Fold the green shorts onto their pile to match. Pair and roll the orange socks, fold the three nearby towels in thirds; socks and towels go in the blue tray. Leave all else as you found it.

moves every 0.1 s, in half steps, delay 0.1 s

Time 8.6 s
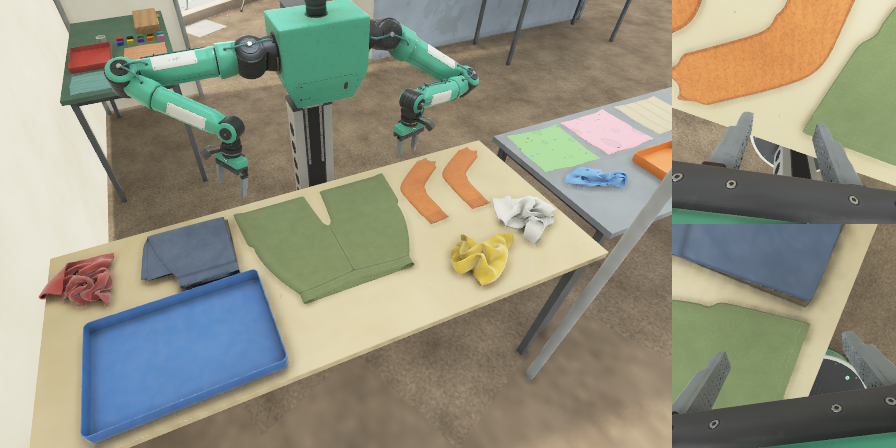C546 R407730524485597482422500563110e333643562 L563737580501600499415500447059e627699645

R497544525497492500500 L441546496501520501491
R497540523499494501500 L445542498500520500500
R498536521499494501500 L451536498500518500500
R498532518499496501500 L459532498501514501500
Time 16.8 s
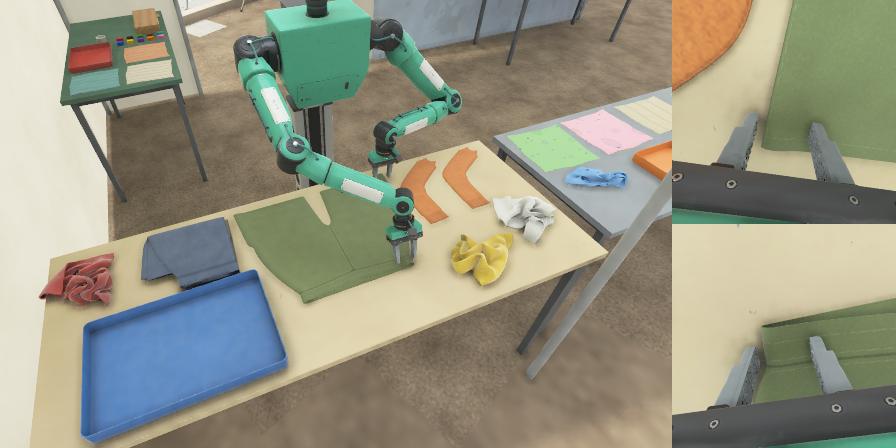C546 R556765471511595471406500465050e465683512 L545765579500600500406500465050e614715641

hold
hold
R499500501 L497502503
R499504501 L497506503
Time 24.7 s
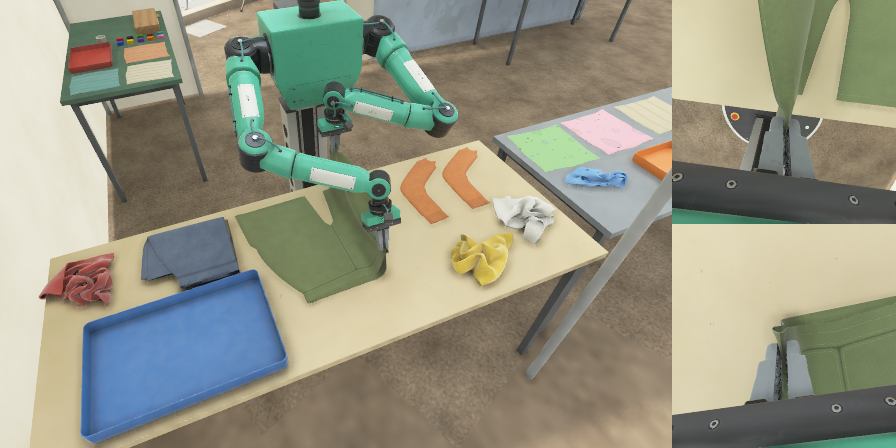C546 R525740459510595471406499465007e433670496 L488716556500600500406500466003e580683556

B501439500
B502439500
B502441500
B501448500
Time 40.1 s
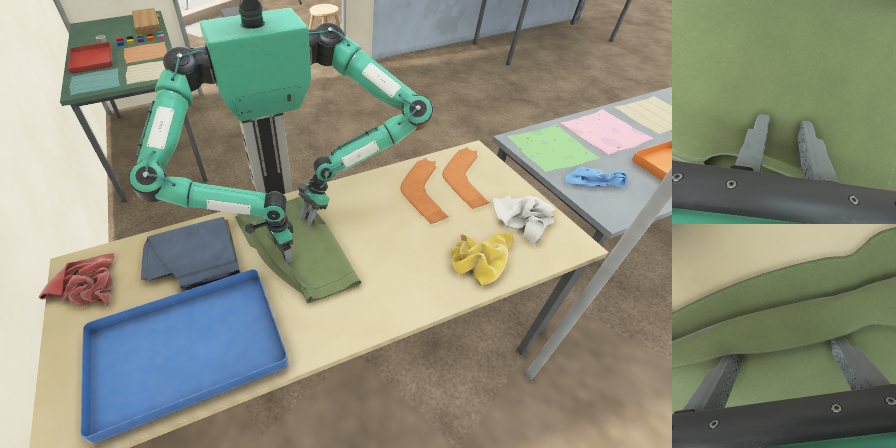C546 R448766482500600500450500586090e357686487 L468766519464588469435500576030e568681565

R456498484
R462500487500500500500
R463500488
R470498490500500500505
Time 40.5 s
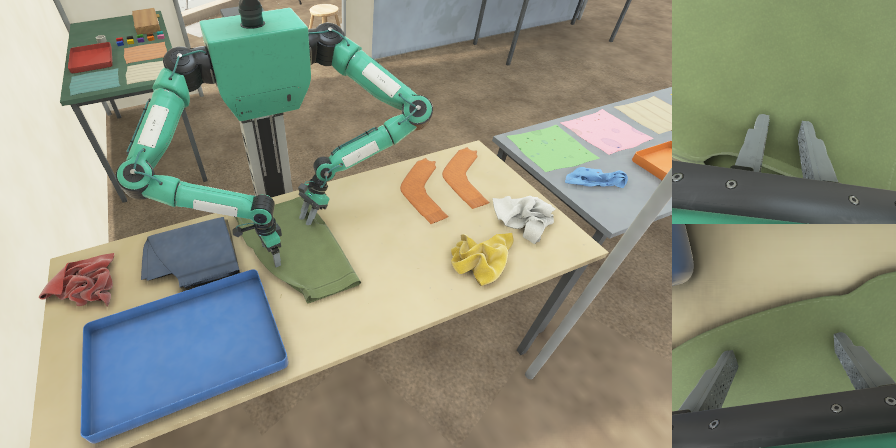C546 R438766479500600500450500586095e349684488 L468766519464588469435500576030e568681565

R479498493
R486498497
hold
R499500501
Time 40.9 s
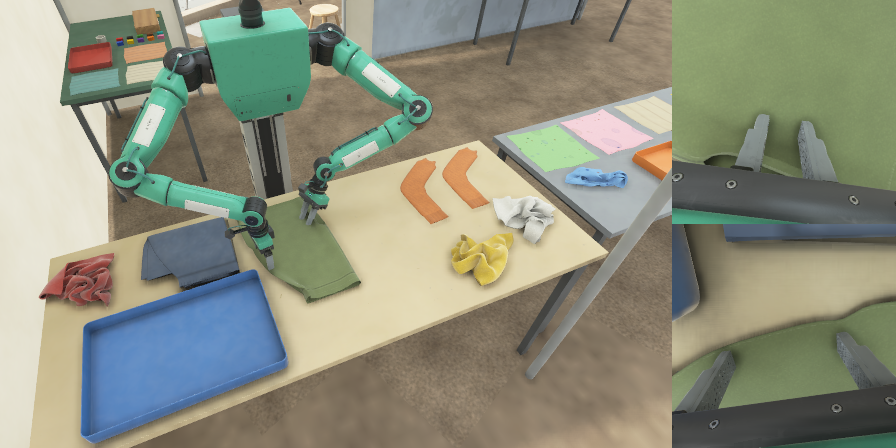C546 R435766477500600500450500586100e346683488 L468766519464588469435500576030e568681565

hold
hold
R509470495500500500490 L512476489501500499505
R519444488500500500490 L524450476501500499511
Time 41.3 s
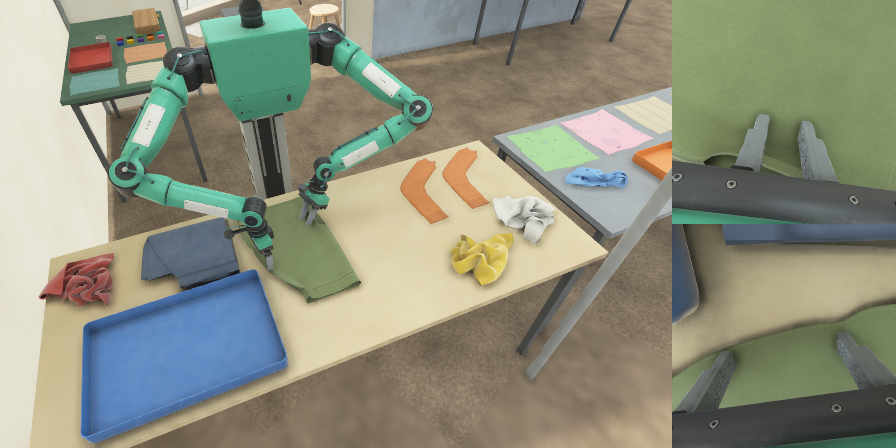C546 R435764477500600500450500586098e347682488 L469764518464588470435500576035e568679564

R529436481500500500481 L533440462500500500500
R533446477500500500485 L538446455
R537466470 L539466446501502499500
R540488467501502499495 L539488440503506497505e496450473
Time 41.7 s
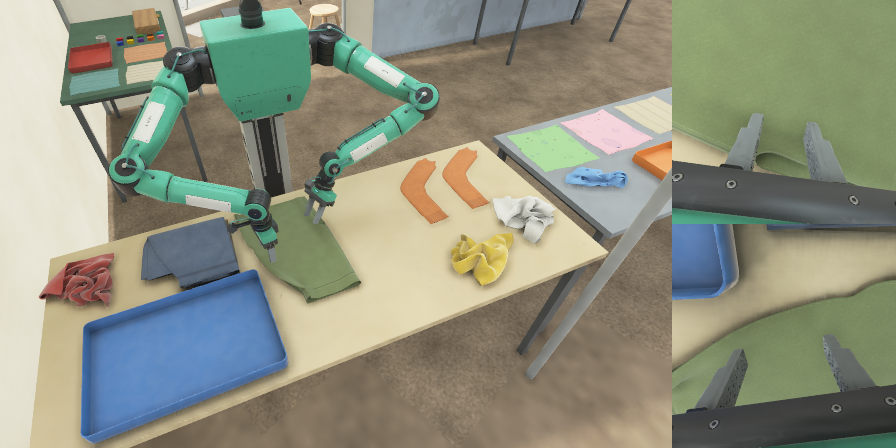C546 R442753471500600500450500586075e352678485 L477754508465589470436500577041e572667562

R543500461504504496500 L541498430506508497500e487450463
R547500457506504494496 L545500420507510496500e480454459
R550500454506506494500 L545500417507514493500e473468457
R555500453507508493500 L550498413507516493505e470484460
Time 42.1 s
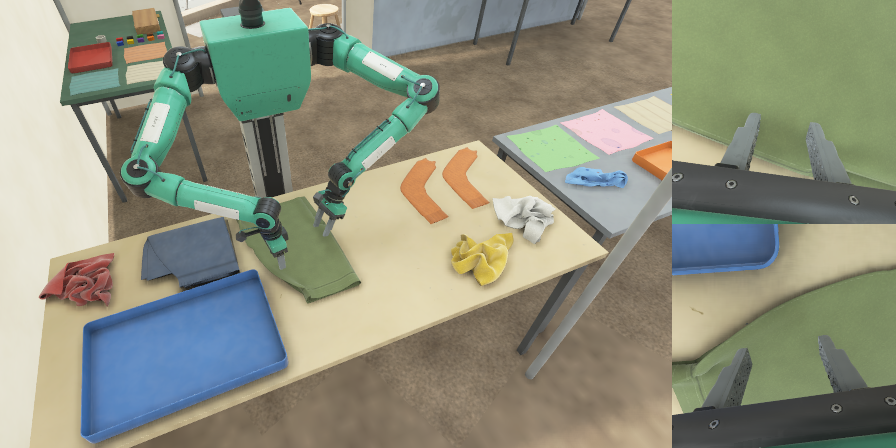C546 R454754460504600505453497588066e362679483 L487754488466591479443498582051e568658554

R556500452509508492500 L550500410509516492500e465502461
R556500449507508490489 L550500408510518490500e457514455
R555500450507508490500 L546498412510520490500e451520455
R549500453507508490500 L543498417509518492500e446524455
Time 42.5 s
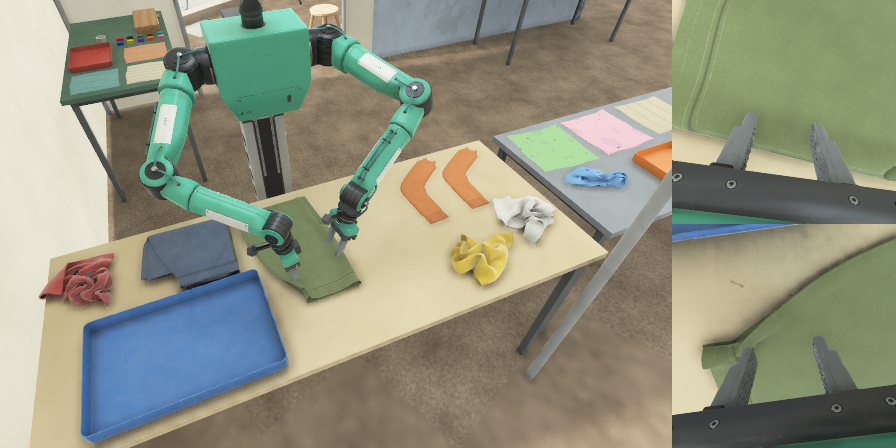C546 R466754449511599511458494591055e375681482 L498754468470595490455495589051e559659546

R547498457506508492500 L542498423507516490500e439524451
R542500463506506492500 L538500430507516490504e432524449
R537498467506506492500 L532498438507514490500
R529500472504506493500 L526500450506512492500
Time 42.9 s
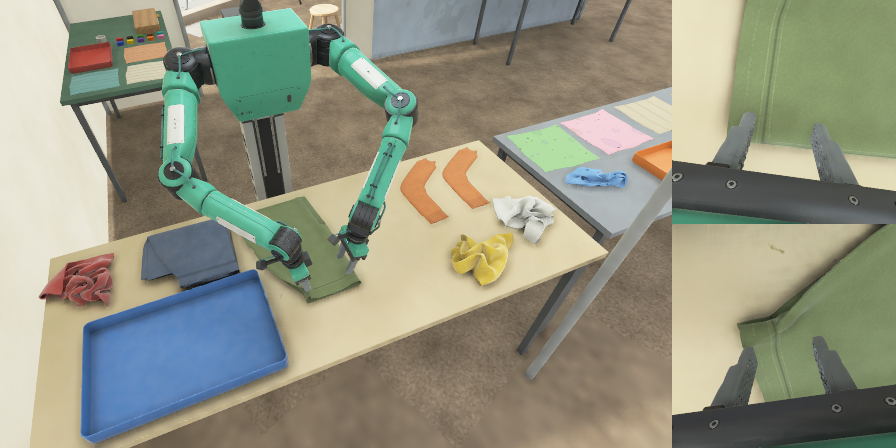C546 R474754441517597515462492592055e388681484 L505754454474597499464492593055e546663537

R520500483 L519500465502508493500
R512498489500502497500 L512498480500504494500
R506496497 L506498494500502497500
hold
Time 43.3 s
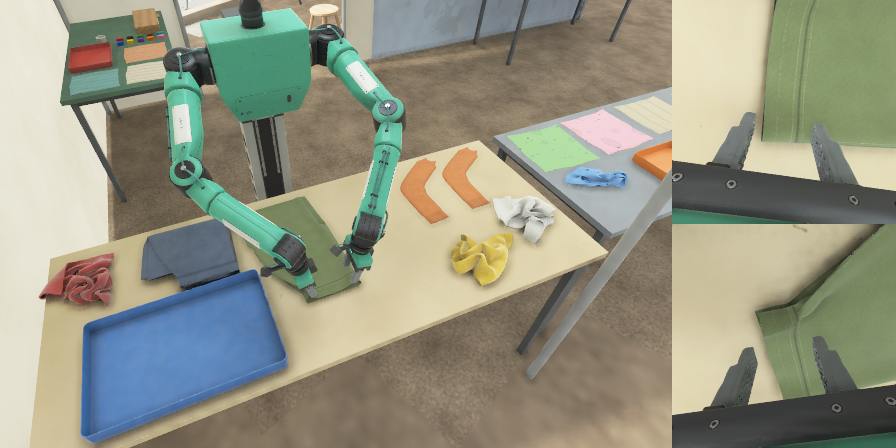C546 R477754438520597516464492593055e393681484 L508754449477597501467491594055e539665533

R500498503500500500500
hold
hold
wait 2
R497496503 L499496501
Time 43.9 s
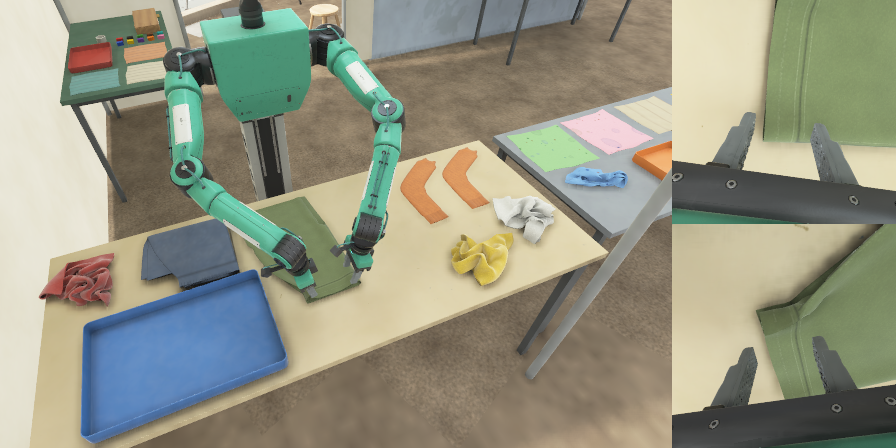C546 R477755438520597516464492593055e393681484 L508754449478597501467491594055e539665533

R496496501
L497496503
hold
hold
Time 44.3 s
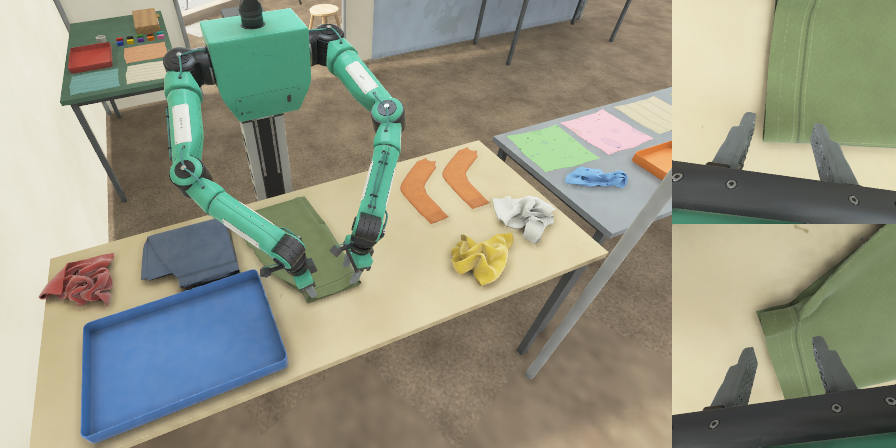C546 R477754437520597516464492593055e393681484 L507754449478597501467491594055e539665533

R500508503 L501508504
R503518503 L503518503
R503528503 L503528503
R504532501 L504534504
R503536503 L506536506
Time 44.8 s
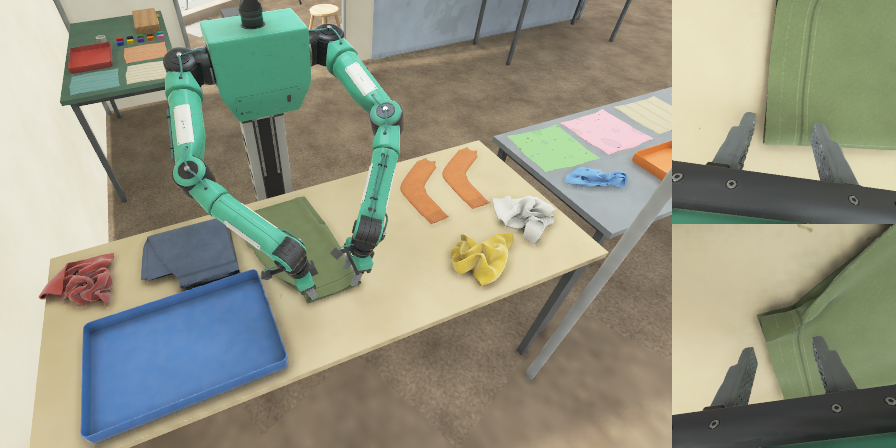C546 R478760437520597517464491593055e397683486 L508760449478597501467491594055e537669533

R503532503 L504534504
R503528503 L503528503
R501522501 L501522504
R501510504 L501510504
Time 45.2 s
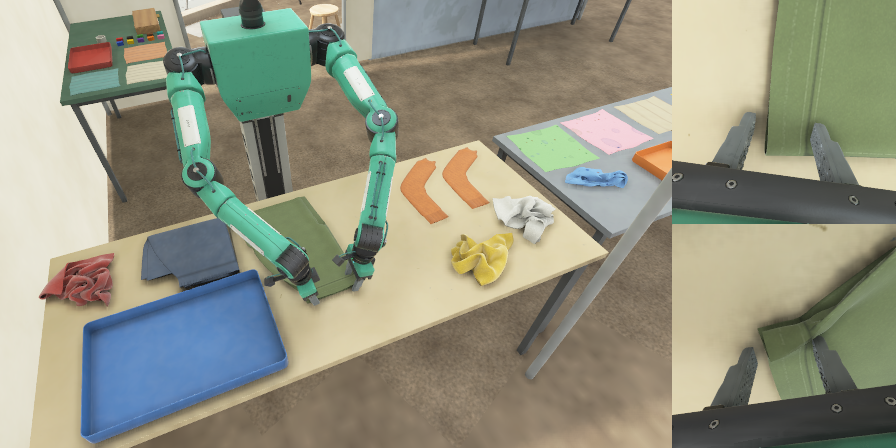C546 R479766437520597517464492593055e401685488 L509766449477597501467491594055e534674533

R499506504 L501506504
hold
hold
hold
R499506504501500501493 L501506504500500500494
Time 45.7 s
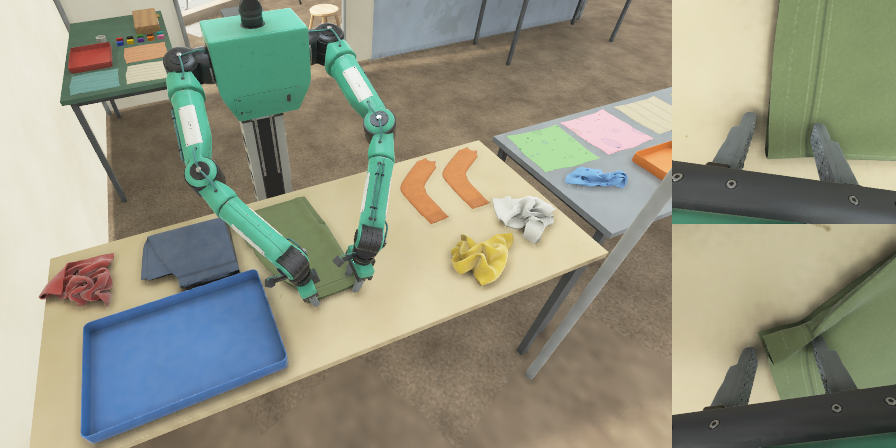C546 R479766437520597516464492593055e401685488 L509767449477597501467492594054e533674533

hold
L500504506
hold
R498506507500500500493 L501506504500500500492
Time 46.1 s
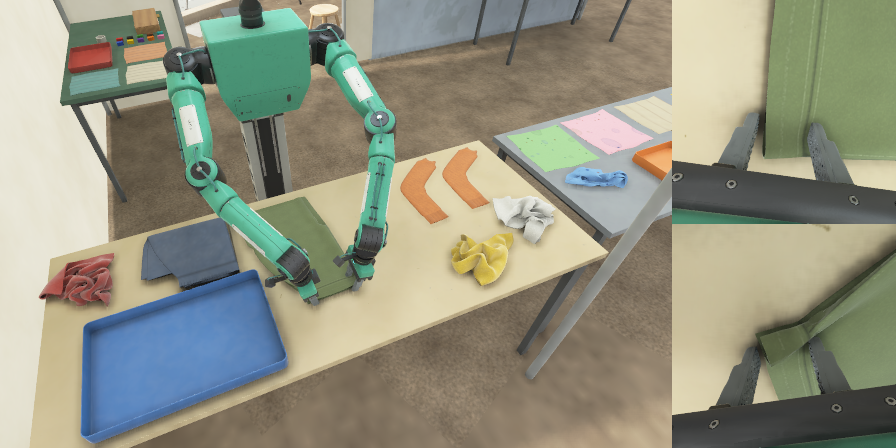C546 R479766437519597516464492593048e402685488 L509767449477597501467491594048e534674533

L500504506e490500496
R497506506500500500490 L500504506499500499490
R498506507 L500506506
R497506506499500499490 L500506506499500499490
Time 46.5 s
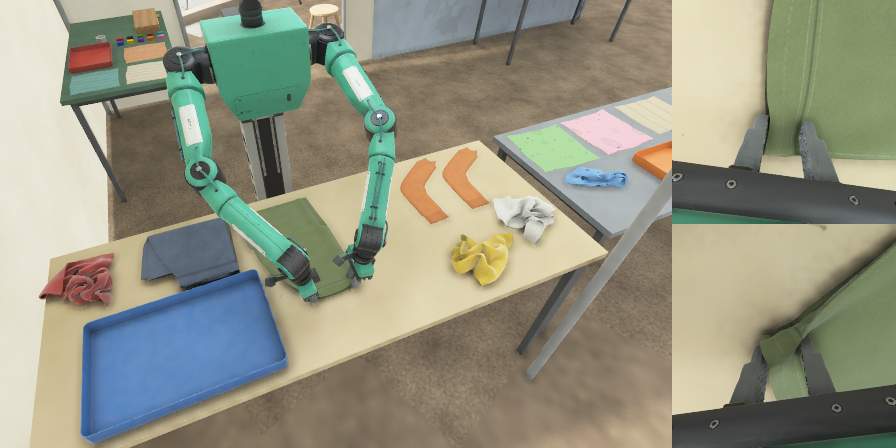C546 R479766438519597517464491593023e402685488 L509766450477597501467491594023e534673533

R496506507 L500506506500500500490
R496506504500500500490 L500506506500500500490
R496506507500500500490 L498506507499500499490
R497508508500500500493 L500506506499500499494
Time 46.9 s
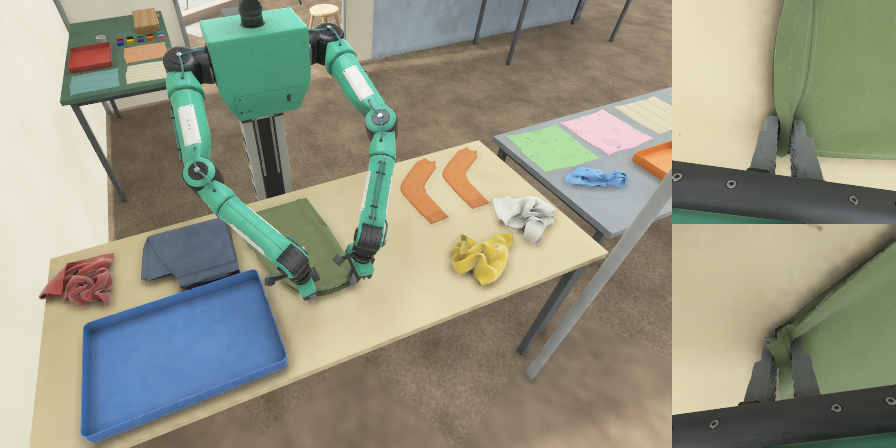C546 R478766439520597516464492593013e400685488 L509766451477597501467492594008e535673533

R496508507500500500493 L501506507500500500494
R496508507500500500494 L500506508
R496508507500500500494
R496508507500500500494 L498506507
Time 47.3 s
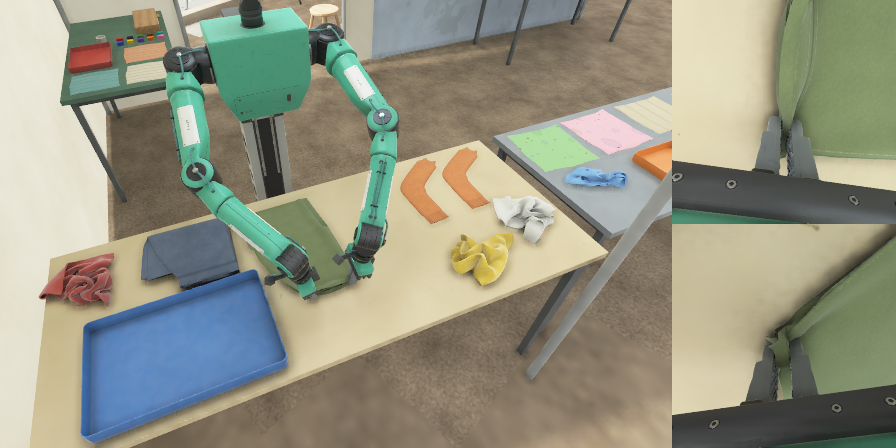C546 R478766439520597516464492593012e399686488 L509766451477597501467491594007e536673534

L498506507
hold
hold
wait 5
R494494508499500501500 L498494510499500499500
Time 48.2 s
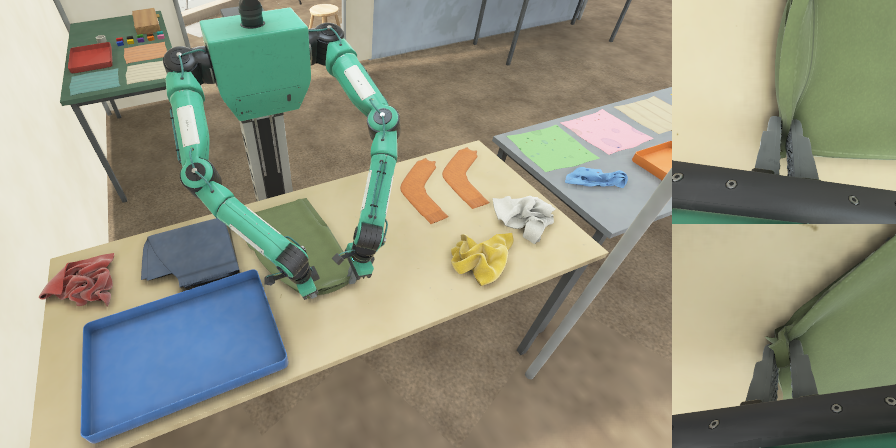C546 R478766439520597516464492593012e398686488 L509766451477597501467492594007e536672534

R491478514497500500500 L497476514
R490454518496500499500 L494452520497498497500
R488432522493502498500 L491430525494498497500e548444512
R488418528492502497500 L491418528492498497500
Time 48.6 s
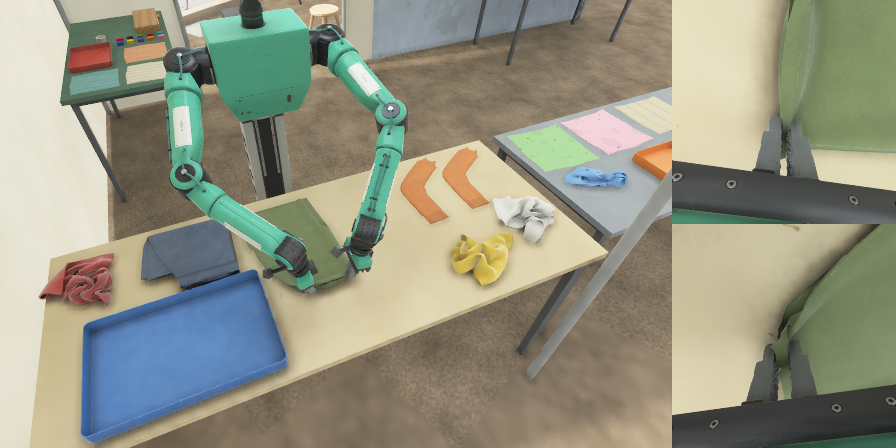C546 R477757442521597513464495593011e388683484 L507758454479598498466495594007e546664537

R488418531493502496500 L490416530492498497500
R488422528494502497500 L490420530493498496500
R488430528494502497500 L490428530494500497500e529450516
R488430528493502498500 L488432531493500498500e527450516
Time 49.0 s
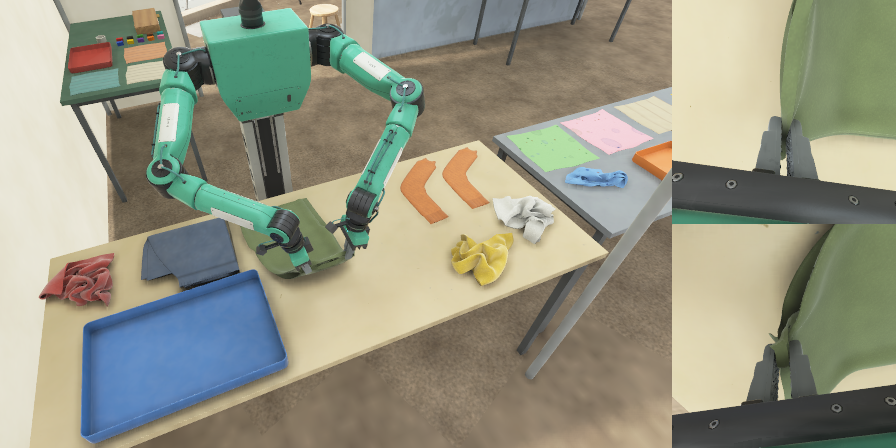C546 R475741449523597507466501594011e376677481 L505741460481598492465501594007e556651541

R487430532493502498500e485486493 L488430534493498498500e526448522
R485428536492502497500e468472492 L487426538492498497500
R484428541492502494500 L486426541492498497500
R482426542493502496500 L485428542493498496500
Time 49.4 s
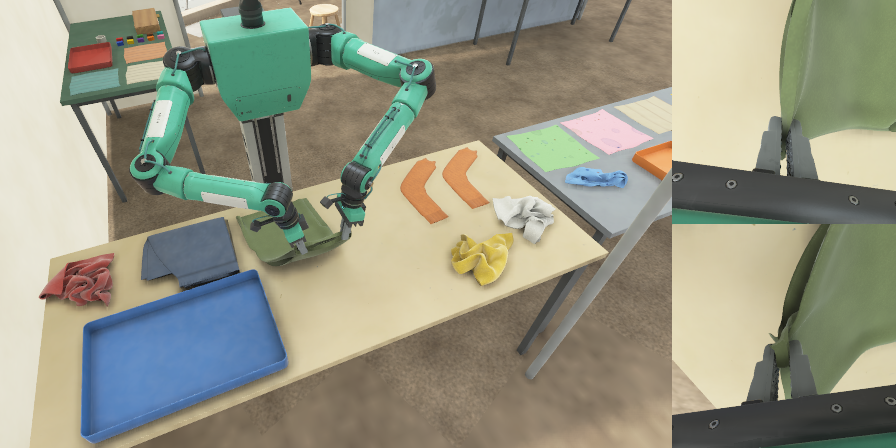C546 R471724457526597500467509594011e367671480 L502724469483597484464509593007e562639547

R482424542492502497500 L485424542493498496500
R482424545490502498500 L482422545490498496500e518448527
R482422548492502497500 L484422546490498496500e515442530
R479424548492504497500 L482424548492498497500
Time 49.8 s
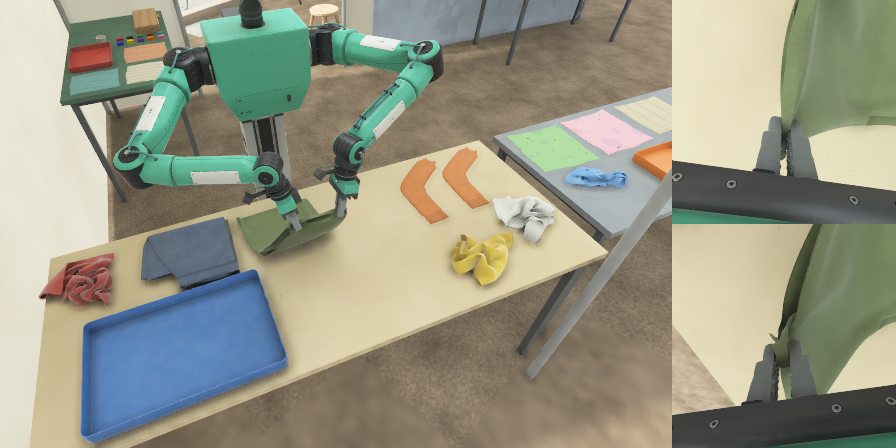C546 R468708467528596493469516594011e360664479 L499708479487596477463517591007e567626554

R481426546490504496500 L482428548492498497500
R482426545490502496500 L484428546490498496500
R482430545492502497500 L485432545493498496500
R482434545492502497500 L484434544493498496500e504456524
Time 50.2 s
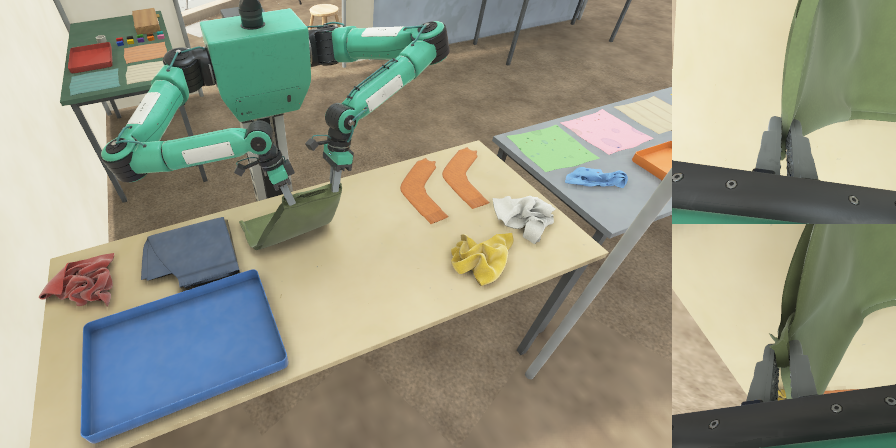C546 R464693477531594485472524593011e356658478 L495693488489595470462524589007e570618561

R482436542492502497500 L482436542492498497500
R484440538493502498500 L485440539492498497500
R485446536493502498500 L487446538494498497500
R487452532493502498500 L488452534494498497500
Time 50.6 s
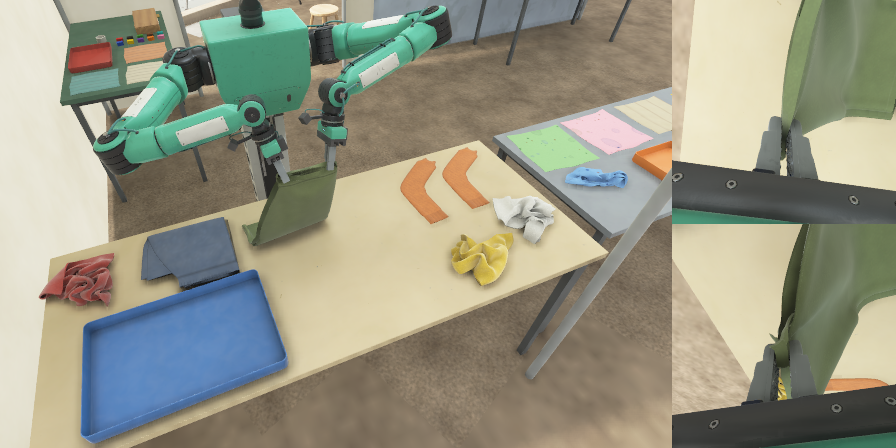C546 R461681485532592479474530592011e355651478 L492680496492593465461530587007e571609567

R487456529494502497500 L490458530494498497500
R488464525496502499500 L491466525
R491470522 L493470521497500497500e497480511
R494478514497500500500 L495480515e496482507
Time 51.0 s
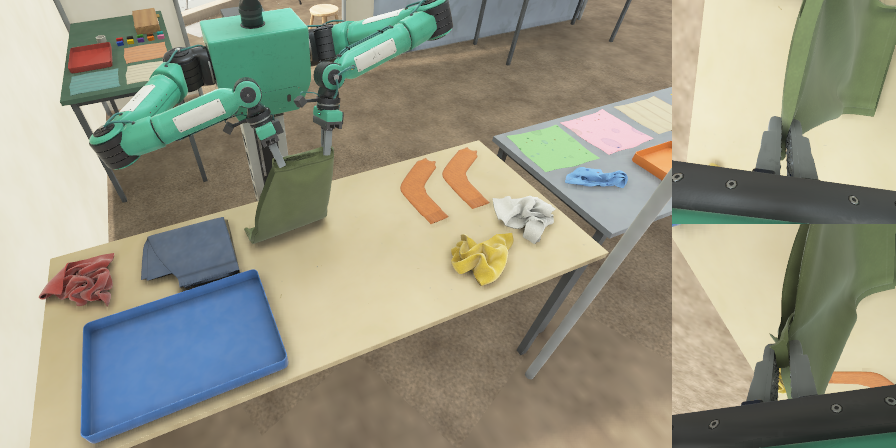C546 R459674490533591477475532591011e355647478 L491673501493592462461533586006e571605570

R496486510 L496488510499500499500
L499494504
hold
hold
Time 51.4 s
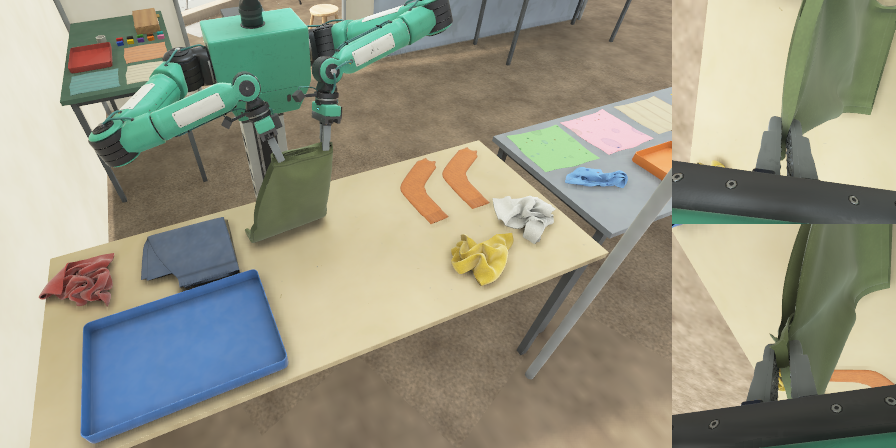C546 R459673490533591476475533591011e355646477 L490673502493592461461533586006e571603571

hold
hold
R497490503e500490500 L500490503e501496499
R499478501e500478500 L500478503e501484499
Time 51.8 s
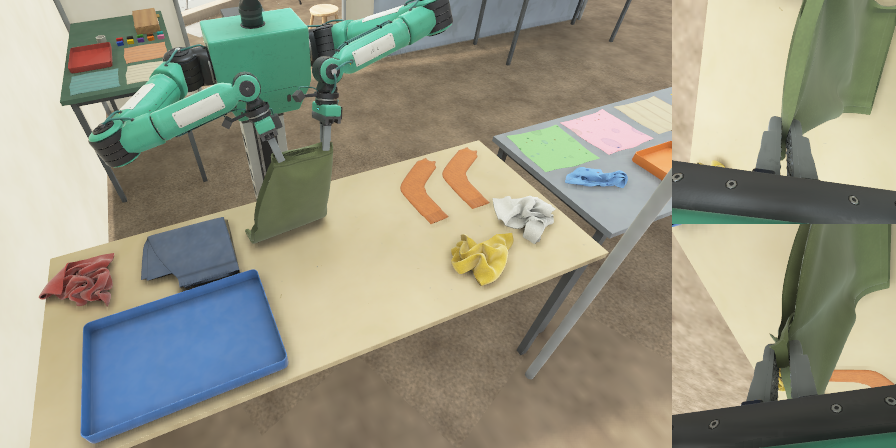C546 R459672490533591476475533591011e355645477 L490671502493592462461533586006e571603571

R499464501e500466500 L500464503e501468499
R497452503e500458500 L499452504e500458500
R497444503e501454499 L499446504e499456501
R497450503e501458499 L500452503e500462500
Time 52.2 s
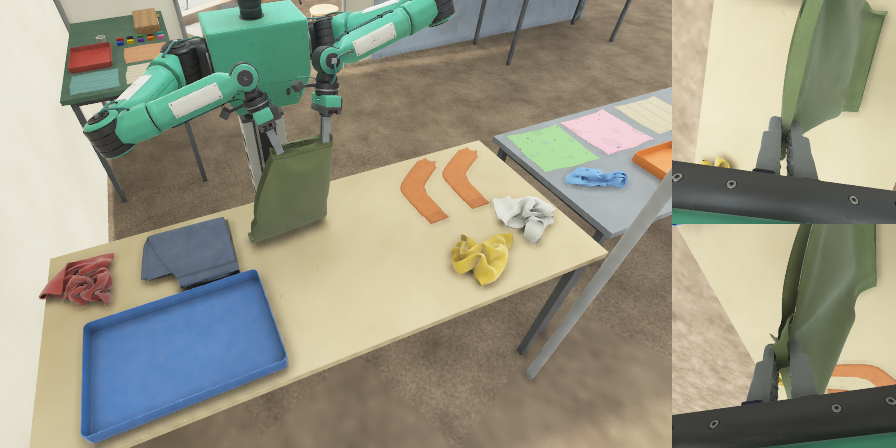C546 R459662490533591476475533591011e355637477 L490661502493592461461533586006e571594572

R499456501e501460499 L500456500e501464499
R499460501e500462500 L499460501e500464497
R499462501e500466500 L500464503e500464497
R497460503e500464500 L499460504e501462499
